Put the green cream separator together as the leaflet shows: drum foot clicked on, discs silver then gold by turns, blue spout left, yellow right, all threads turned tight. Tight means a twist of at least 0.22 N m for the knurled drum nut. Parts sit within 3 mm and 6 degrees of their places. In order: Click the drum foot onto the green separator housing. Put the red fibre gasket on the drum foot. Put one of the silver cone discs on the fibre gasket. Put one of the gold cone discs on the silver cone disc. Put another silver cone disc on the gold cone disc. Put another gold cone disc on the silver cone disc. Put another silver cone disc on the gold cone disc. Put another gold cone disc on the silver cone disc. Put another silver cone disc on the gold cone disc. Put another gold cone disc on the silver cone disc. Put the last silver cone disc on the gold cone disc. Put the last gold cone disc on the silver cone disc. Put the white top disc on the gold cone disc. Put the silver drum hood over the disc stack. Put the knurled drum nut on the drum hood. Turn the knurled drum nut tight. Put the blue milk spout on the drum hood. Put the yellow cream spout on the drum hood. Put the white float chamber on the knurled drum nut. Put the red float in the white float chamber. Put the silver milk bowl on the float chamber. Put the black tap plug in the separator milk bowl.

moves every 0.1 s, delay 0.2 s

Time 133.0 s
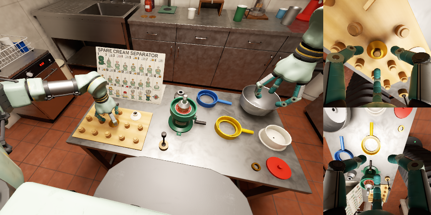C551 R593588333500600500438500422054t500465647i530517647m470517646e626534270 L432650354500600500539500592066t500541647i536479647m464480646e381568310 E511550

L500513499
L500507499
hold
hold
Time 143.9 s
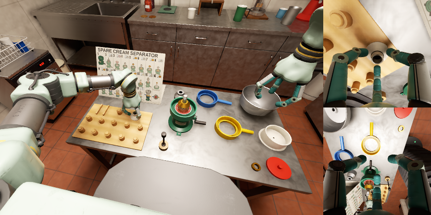C551 R593588332500600500438500422054t500465647i530517647m470517646e626534270 L460655367500600500540500592041t500530646i525486646m476486646e406573326 E511550

Lt500499501i499501501m501501501
Lt500491501i493504501m507504501
Lt500488500i491506500m510506500
Lt500495500i498502500m502501500
Lt500494498i493504497m507504497
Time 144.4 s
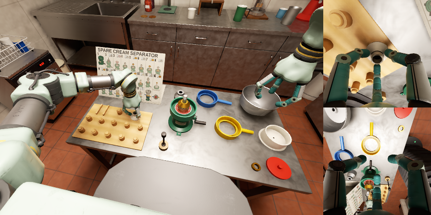C551 R593588332500600500438500422054t500465647i530517647m470517646e626534270 L460655367500600500540500592027t500522647i519489647m481489647e406573326 E511550

Lt500491496i487507494m512507494
Lt500487494i483509491m517510491
Li485509492m515509492
hold
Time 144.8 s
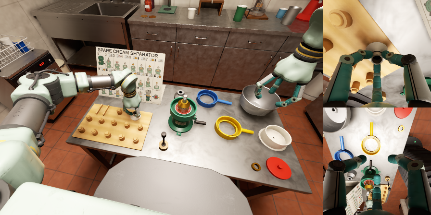C551 R593588332500600500438500422054t500465647i530517647m470517646e626534270 L460655367500600500540500592022t500519646i516490646m484491646e406573326 E511550

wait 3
L500498499
L500492499
L500484499
L501474499
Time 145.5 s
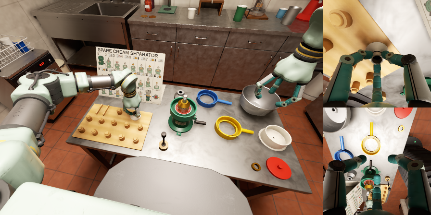C551 R593588332500600500438500422054t500465647i530517647m470517646e626534270 L460654367500600500540500592022t500519646i516491646m484491646e406573326 E511550

L503467498
L510458497
L519450496
L528445496
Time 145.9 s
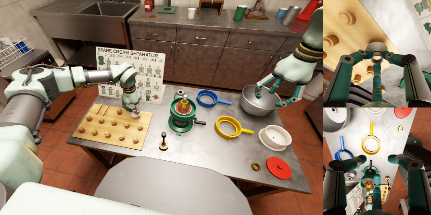C551 R593588332500600500438500422054t500465647i530517647m470517646e626534270 L461643366500600500540500592022t500519646i516491646m484491646e405567327 E511550

L535444494
L540446493
L543449493
L546452493e538477512
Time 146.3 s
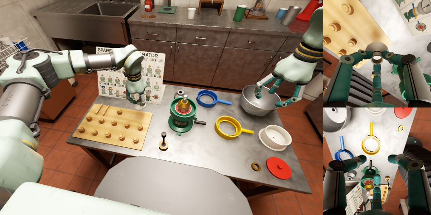C551 R593588332500600500438500422054t500465647i530517647m470517646e626534270 L475622364500600500540500592022t500519646i516491646m484491646e411556331 E511550

L548455493e542478511
L551460491i487510492e546481510
L554463491
L558470491
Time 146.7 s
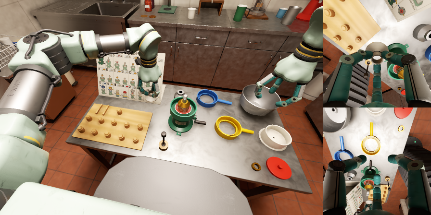C551 R593588332500600500438500422054t500465647i530517647m470517646e626534270 L490608362500600500540500592022t500519646i516491646m484491646e425547334 E511550

L560477491
L558488491i486508493
L554497491
L542505493
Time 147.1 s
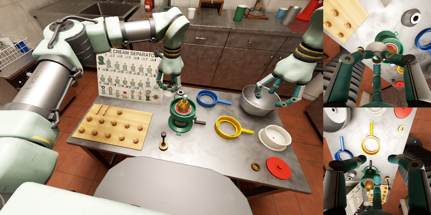C551 R593588332500600500438500422054t500465647i530517647m470517646e626534270 L511599359499600500540500592022t500519646i517491645m484490646e445542336 E511550

L529508495
L514506497
hold
hold
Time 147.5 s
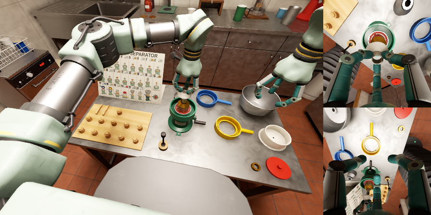C551 R593588332500600500438500422054t500465647i530517647m470517646e625534270 L524602357499600500540501592022t500519646i517491646m484491646e457543335 E511550

hold
hold
hold
hold
L498499499
